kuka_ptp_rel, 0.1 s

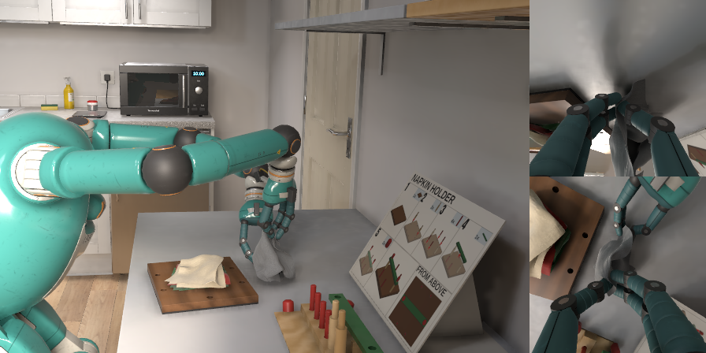R joints 112 72 -71 83 110 -85 2, 590 -229 126, 1 27 -96, 82 54 16, 0, tips 0 -15 144, 12 -2 145, -12 -2 146. L joints 113 32 -80 70 -68 58 46, 563 -123 23, -8 -53 -84, 99 -14 0, 0, tips 0 7 146, 12 -3 147, -12 -2 147. Torso joints 357. Base. Camera 305 -1546 559, 19 96 -22, 98 -18 3

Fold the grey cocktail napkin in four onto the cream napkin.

R: PTP_REL {A1 0.25, A2 -0.29, A3 0.07, A4 -0.59, A5 0.33, A6 -0.40, A7 0.78}
L: PTP_REL {A1 0.64, A2 0.59, A3 0.00, A4 0.57, A5 -0.02, A6 0.60, A7 0.44}
